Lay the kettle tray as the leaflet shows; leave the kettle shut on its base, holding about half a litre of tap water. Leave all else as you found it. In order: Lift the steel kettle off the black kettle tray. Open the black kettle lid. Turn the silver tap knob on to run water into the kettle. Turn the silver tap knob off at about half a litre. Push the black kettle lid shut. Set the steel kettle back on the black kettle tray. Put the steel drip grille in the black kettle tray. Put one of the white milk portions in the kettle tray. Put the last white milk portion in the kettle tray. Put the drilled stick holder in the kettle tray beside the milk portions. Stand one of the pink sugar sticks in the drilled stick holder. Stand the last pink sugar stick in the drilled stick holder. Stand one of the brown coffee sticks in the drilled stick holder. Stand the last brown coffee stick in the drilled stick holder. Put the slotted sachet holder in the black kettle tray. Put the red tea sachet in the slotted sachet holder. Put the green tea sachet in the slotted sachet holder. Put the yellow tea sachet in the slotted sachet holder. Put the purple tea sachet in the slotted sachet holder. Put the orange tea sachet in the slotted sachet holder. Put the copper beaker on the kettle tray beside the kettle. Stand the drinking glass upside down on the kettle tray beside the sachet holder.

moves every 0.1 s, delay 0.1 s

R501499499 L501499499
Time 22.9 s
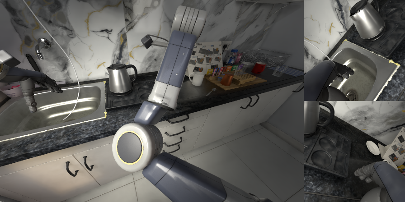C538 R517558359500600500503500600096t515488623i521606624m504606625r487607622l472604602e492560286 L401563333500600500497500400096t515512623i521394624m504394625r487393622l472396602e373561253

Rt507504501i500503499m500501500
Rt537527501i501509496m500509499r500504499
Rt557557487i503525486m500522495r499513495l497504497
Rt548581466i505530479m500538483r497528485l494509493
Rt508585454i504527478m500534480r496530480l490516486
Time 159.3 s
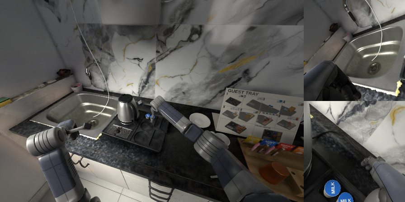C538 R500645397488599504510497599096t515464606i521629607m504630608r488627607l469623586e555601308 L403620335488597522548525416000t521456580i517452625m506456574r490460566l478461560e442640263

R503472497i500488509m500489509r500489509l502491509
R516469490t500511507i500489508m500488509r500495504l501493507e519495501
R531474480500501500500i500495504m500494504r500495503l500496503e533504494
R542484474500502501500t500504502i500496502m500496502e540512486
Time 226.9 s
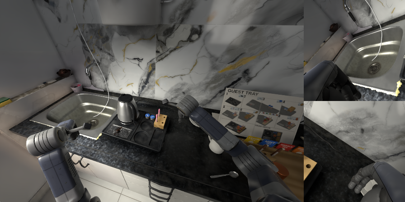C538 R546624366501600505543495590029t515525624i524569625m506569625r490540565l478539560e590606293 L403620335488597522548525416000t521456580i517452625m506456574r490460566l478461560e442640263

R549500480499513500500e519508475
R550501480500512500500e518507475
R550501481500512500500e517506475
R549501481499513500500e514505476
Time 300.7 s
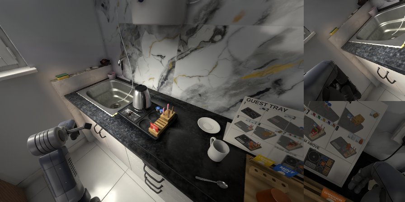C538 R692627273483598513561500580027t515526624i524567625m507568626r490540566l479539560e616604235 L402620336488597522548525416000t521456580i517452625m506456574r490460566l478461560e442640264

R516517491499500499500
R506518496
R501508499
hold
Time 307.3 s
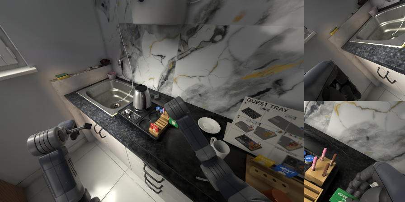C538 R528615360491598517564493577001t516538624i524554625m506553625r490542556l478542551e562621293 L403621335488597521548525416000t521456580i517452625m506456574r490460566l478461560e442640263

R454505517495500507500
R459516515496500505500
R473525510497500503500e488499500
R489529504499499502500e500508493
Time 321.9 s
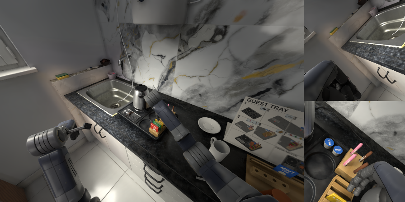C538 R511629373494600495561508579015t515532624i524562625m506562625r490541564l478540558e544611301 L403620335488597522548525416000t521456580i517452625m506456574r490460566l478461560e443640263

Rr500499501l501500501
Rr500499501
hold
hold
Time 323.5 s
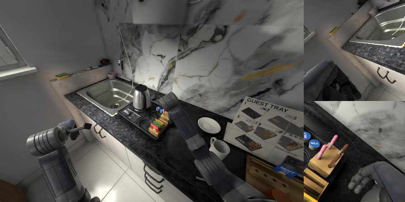C538 R533626364498600498561503579027t515526624i524568625m506568625r490540566l479540559e555619296 L403620335488597522548525416000t521456580i517452625m506456574r490460566l478461560e442640263

R550500478501500497500
R550500478501500497500
R550500478502500496500
R550500478502500496500
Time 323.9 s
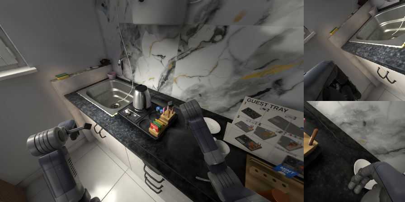C538 R555626355503600501561497579027t515526624i524568625m506568625r490540566l479540559e567626286 L403621335488597522548525416000t521456580i517452625m506456574r490460566l478461560e442640263

R550500478502500496500e517512473
R550500478502500496500e515510473
R549500478501500496500
R549500477501501497500
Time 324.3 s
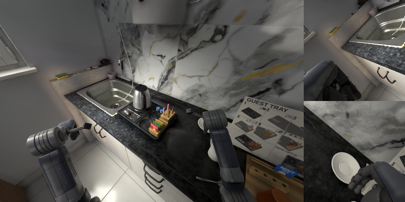C538 R577626346509600504561492579027t515526624i524568625m506568625r490540566l479540559e574632273 L403620335488597521548525416000t521456580i517452625m506456574r490460566l478461560e442640263

R549500476501501497500
R548500476
R548500475500500498500
R548500474500500498500
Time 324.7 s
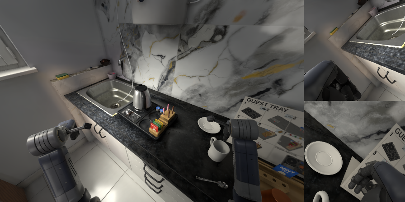C538 R599626336512599504561489578027t515526624i524568625m506568625r490540566l479540559e576635262 L403620335488597522548525416000t521456580i517452625m506456574r490460566l478461560e442640264

R548499474500500498500
R547499474499500498500e508500486
R547500473e510498487
R547500472499500499500
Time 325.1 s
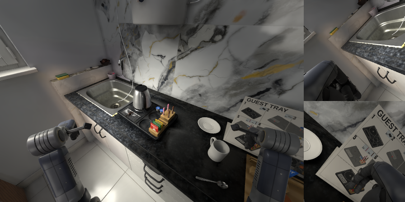C538 R620626325515599504560488579027t515526624i524568625m506568625r490540566l479540559e578636255 L403620335488597522548525416000t521456580i517452625m506456574r490460566l478461560e442640263

R546500471498500499500
R546500471498500499500
R546499471498500500500
R545499470498500500500
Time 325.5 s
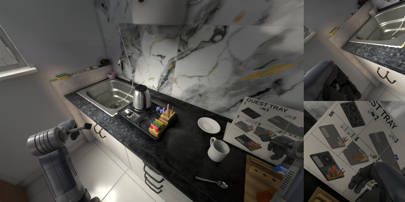C538 R640627313516599501560490579027t515526624i524568625m506568625r490540566l479540559e583635252 L403621335488597522548525416000t521456580i517452625m506456574r490460566l478461560e442640263

R544500469497500500500
R544500468496500500500
R544499468496500501500e523486491
R543499468496500501500e524484490
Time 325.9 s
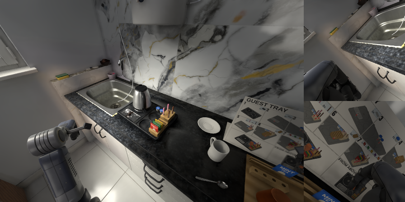C538 R660627300515599496560494580027t515526624i524568625m506568625r490540566l479540559e591631249 L403621335488597522548525416000t521456580i517452625m506456574r490460566l478461560e442640263

R543499468496500501500
R543499468496501501500
R543499467496501501500
R542499467496500501500
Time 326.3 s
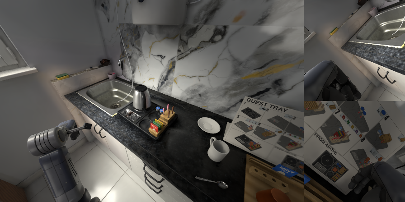C538 R679627286512599490561501580027t515526624i524568625m506568625r490540566l479540559e602623246 L402621335488597522548525416000t521456580i517452625m506456574r490460566l478461560e442640263

R542499467496500500500
R542499467496500500500
R542499467496500501500
R541499469496500501500
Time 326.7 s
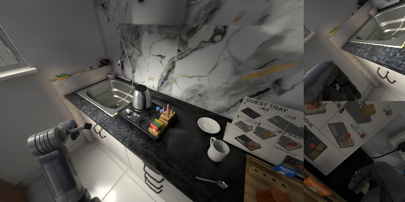C538 R698627272510598484560507580027t515526624i524568625m506568625r490540566l479540559e612611242 L402621336488597522548525416000t521456580i517452625m506456574r490460566l478461560e442640263

R539500471496500500500
R528508478497500500500
R514517488
R504516496499500499500
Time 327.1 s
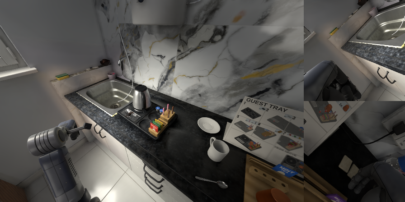C538 R713630261508598479560512579027t515526624i524568625m506568625r490540566l479540559e621594241 L402621336488597522548525416000t521456580i517452625m506456574r490460566l478461560e442640264

hold
R499500500
hold
R499499499t500503500i500498500m500497500
R498506499500501500500t500505500i500496500m500495500
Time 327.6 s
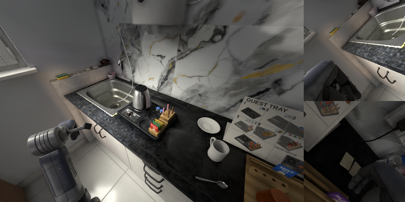C538 R714633260509597479560512579027t515526624i524568625m506568625r490540566l479540559e621594241 L402621336488597522548525416000t521456580i517452625m506456574r490460566l478461560e442640263

R497514499t500505500m500495500
R498515499t500504500i500496500m500495500
R499511499t500504500i500496500m500495500
R499506499t500504500i500496500m500495500
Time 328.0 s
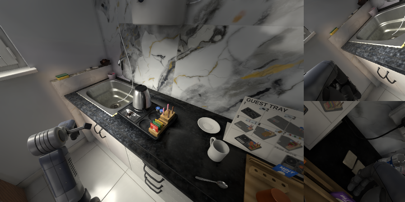C538 R713638260508597478561512579017t515531624i524564625m506562625r490540566l479540559e620596241 L402621336488597522548525416000t521456580i517452625m506456574r490460566l478461560e442640264

Rt500504500i500496500m500494500
Rt500504500i500496500m500494500
R498499499t500504500i500496500m500494500
Rt500504500i500495500
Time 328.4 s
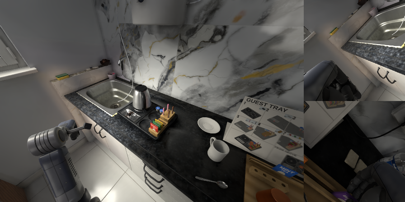C538 R713640260508597478561512579006t515536624i524559625m506555626r490540566l479540559e620597241 L402621336488597522548525416000t521456580i517452625m506456574r490460566l478461560e442640264

Rt500499500i500495500m500500499
Rt500500499i500495500
Rt500505499i499500500m500496499
Rt501511497i499499499m499494498r500500498l500500499
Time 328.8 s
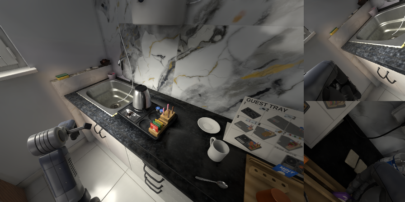C538 R713640260508597478561512579004t515535625i524553626m507554625r490540566l479540559e620597241 L402621336488597522548525416000t521456580i517452625m506456574r490460566l478461560e442640264

Rt501515496i499497498m499493497r500500497l500500497
Ri499495498m499493497r500500497
R498499499r500500497l501500498
Rm500492496r500500497l501501498
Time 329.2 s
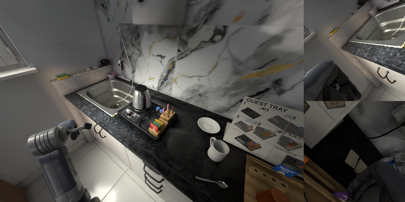C538 R713640260508597478561512579001t515538625i524554625m506553626r490540563l479540557e620597241 L402621336488597522548525416000t521456580i517452625m506456574r490460566l478461560e442640263

R498499499r500500497l501501498
hold
Rr500501497l500500498
R499495499
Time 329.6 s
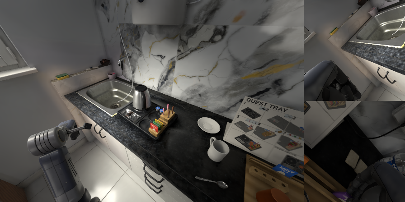C538 R713640260508597478561512579001t515537625i524554625m507553626r490540560l479540554e620598241 L402621336488597522548525416000t521456580i517452625m506456574r490460566l478461560e442640264

R499485499i499496498r500501497l500500498
R499476499
R498470499
R496465501r499501499l500501499
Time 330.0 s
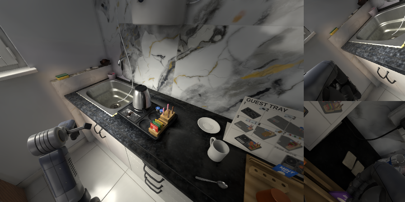C538 R713634260508597478560512579001t515538625i523554625m507553626r490541557l479541552e620596241 L402621336488597522548525416000t521456580i517452625m506456574r490460566l478461560e442640263

R492459505501500499500
R484461514502500498500
R471478525504500498500m498492496r500502499e490524502
R462495534505500498500
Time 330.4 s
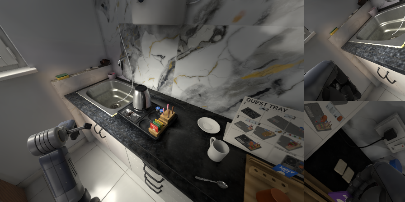C538 R709618263510597480561510579001t515538625i523554625m507553626r490542556l478542551e621595241 L402621336488597522548525416000t521456580i517452625m506456574r490460566l478461560e442640264

R459501537506500497500
R459502537506500497500
R459502537506500497500
R459502537506501497500
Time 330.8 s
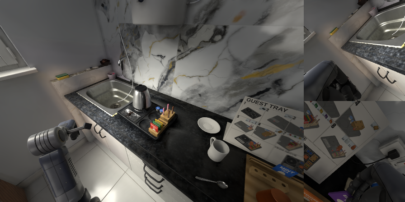C538 R693617279515598488561500579001t515538625i523555625m506552626r490543556l478542551e613611244 L402621336488597521548525416000t521456580i517452625m506456574r490460566l478461560e442640264

R459502536506501497500
R459502537506500497500
R459502537505500497500
R459502536505500498500
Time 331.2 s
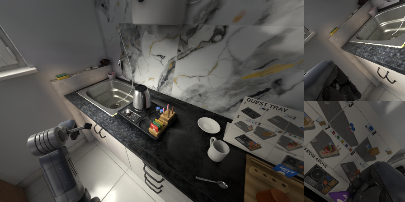C538 R676618296520598496562490578001t515538625i523555625m506552626r490543556l478542551e602622249 L402621336488597521548525416000t521456580i517452625m506456574r490460566l478461560e442640263

R458501535505500498500e479515506
R458501535505500497500e480514506
R458501534504500498500e480513508
R456502533503500498500e482510508
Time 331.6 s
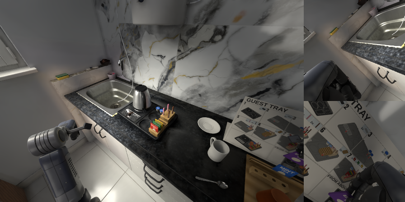C538 R658619312525597503561482577001t515538625i523555625m506552626r490543556l478542551e592629253 L403621335488597521548525416000t521456580i517452625m506456574r490460566l478461560e442640263

R455502533503500499500
R455502532503500499500
R455501530t500511496m500492496
R454501529
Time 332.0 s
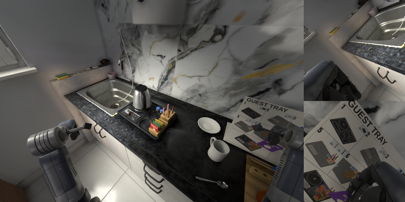C538 R638620327527596508561477576001t515538625i523555625m506552626r490543556l478542551e585633256 L403620335488597521548525416000t521456580i517452625m506456574r490460566l478461560e442640263

R453502528501500500500
R453502527
R452501526499500501500
R452501525
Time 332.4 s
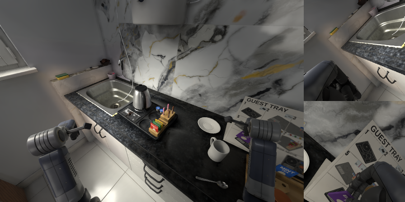C538 R618621340527596509561476576001t515538624i523554625m507552626r490543556l478542551e580634262 L403620335488597522548525416000t521456580i517452625m506456574r490460566l478461560e442640263

R451502524498500501500e497492522
R450502523497500502500e497490525
R450501522497500502500e494489528
R449501521497500502500t499511496i499496499m499491495e490488529
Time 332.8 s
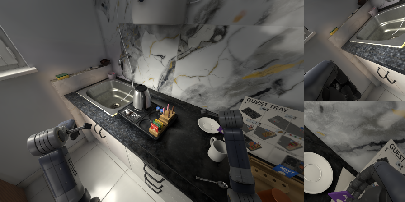C538 R597622351526597506562479576001t515538624i523554625m507552626r490543556l478542551e578631271 L403621335488597522548525416000t521456580i517452625m506456574r490460566l478461560e442640263

R450501519496500503500e488486530
R449501518496500504500
R448501518495500504500
R448501517495500504500
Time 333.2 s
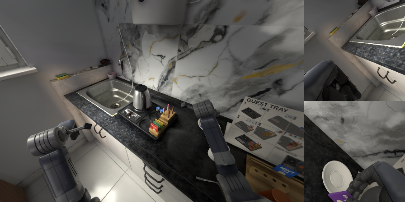C538 R574623359522598500563486577001t515538624i523555625m507552625r490543556l478542551e573625284 L403621335488597522548525416000t521456580i517452625m506456574r490460566l478461560e442640263

R449501517495500504500
R449501517495500504500
R449501516494500504500
R449501516494500504500
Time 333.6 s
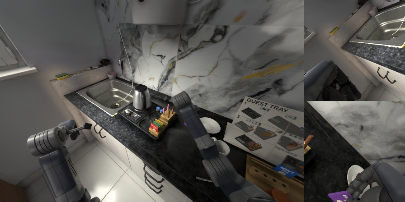C538 R551624367516598492563496577001t515538624i523554625m507552625r490543556l478542551e562618296 L403621335488597522548525416000t521456580i517452625m506456574r490460566l478461560e442640263

R448501517495500504500
R448501517495500504500
R449501516495500504500
R455503515496500503500
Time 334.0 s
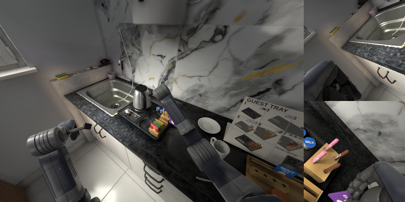C538 R528625374511598482563507577001t515538624i523554625m507552625r490543556l478542551e546607305 L403621335488597522548525416000t521456580i517452625m506456574r490460566l478461560e443640263

R466506511497500503500
R479507506
R492504502500500501500
hold
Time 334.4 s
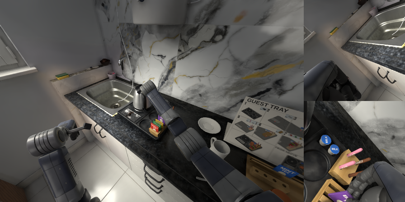C538 R512627379507597477563513576001t515538624i523554625m507552625r490543556l478542551e534597308 L403621335488597522548525416000t521456580i517452625m506456574r490460566l478461560e443640263

hold
hold
hold
hold
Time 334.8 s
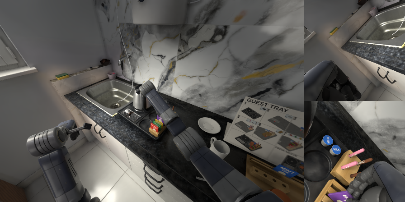C538 R512627379507597477563513576001t515538624i523554625m507552625r490543556l478542551e534596308 L403621335488597522548525416000t521456580i517452625m506456574r490460566l478461560e443640263

R503500499
hold
hold
R501499498
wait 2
R501500499501498500500
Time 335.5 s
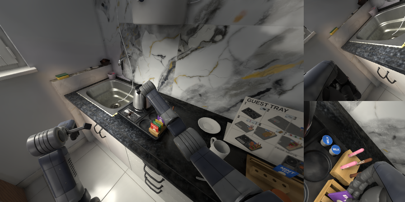C538 R512627379507597477563513576001t515538624i523554625m507552625r490543556l478542551e534597308 L403621335488597522548525416000t521456580i517452625m506456574r490460566l478461560e443640263

R501500498502494500500
R501500497503493500500e511510498
R501499498504493500500
R501501500500494497500
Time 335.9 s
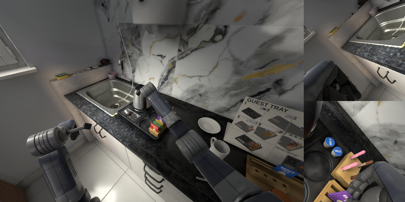C538 R512627379509598482557510582001t515538624i523554625m507552625r490543556l478542551e537600307 L403620335488597521548525416000t521456580i517452625m506456574r490460566l478461560e443640263

R498503501496497494500
R497504501495499494500
R498505501496500496500
R499504501
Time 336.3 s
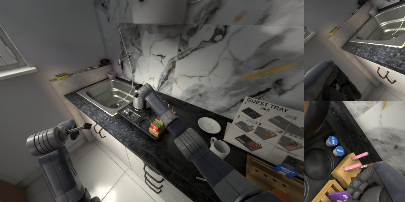C538 R512629380517596477554510584001t515538624i523554625m507552625r490543556l478542551e535597308 L403620335488597522548525416000t521456580i517452625m506456574r490460566l478461560e443640263

R498503501
R499503500
R501504499502500501500
R504508497504500504500
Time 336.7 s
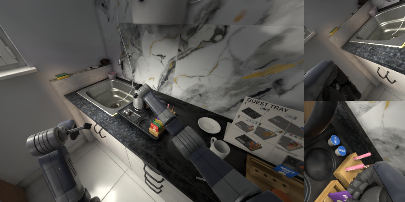C538 R511631380518596477554511583001t515538624i523554625m507552625r490543556l478542551e533595308 L403620335488597522548525416000t521456580i517452625m506456574r490460566l478461560e443640263

R506511495505500506500
R507511494504501505500
R505509496503501503500
R502505497502500502500
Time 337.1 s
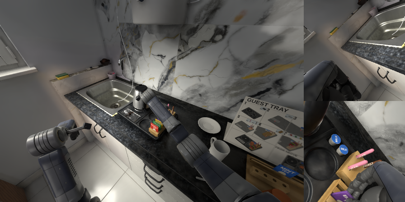C538 R512635379511598483554509584001t515538624i523554625m507552625r490543556l478542551e538604305 L403620335488597521548525416000t521456580i517452625m506456574r490460566l478461560e442640263

hold
hold
hold
Rt499507498i500497499m499494497
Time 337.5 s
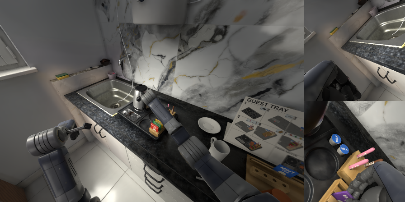C538 R513636379510598484554509584001t515537624i523554625m507552625r490543556l478542551e539606304 L403620335488597522548525416000t521456580i517452625m506456574r490460566l478461560e443640263

R501499499t500502500i500499500m500499500
R501493499t500499500i500501500m500501500
R501486499t500498500i500503500m500503500
R501482499t500497499i500504499m500503499
